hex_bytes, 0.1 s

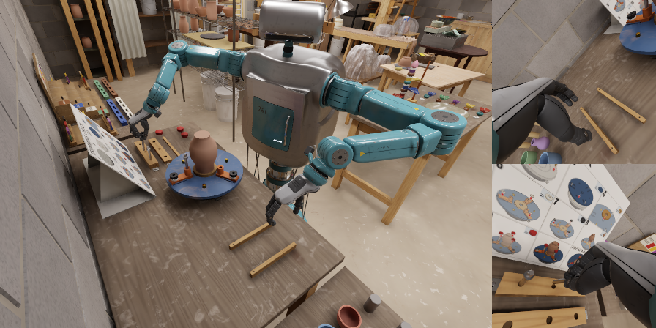R -446 600 955, 0 100 0, -99 0 -11, 0, tips 15 37 124, 23 48 125, 6 56 125. L 125 534 465, -1 100 1, 90 0 44, 64, tips 15 -7 124, 24 -86 126, 6 -86 126. Base. Camera 706, 2 61 79, 100 -3 0

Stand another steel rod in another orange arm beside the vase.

8447A57137F98077A9FFF8088187FC8008008008027E47F780080080080080080055C800800800800800800800800800800800800
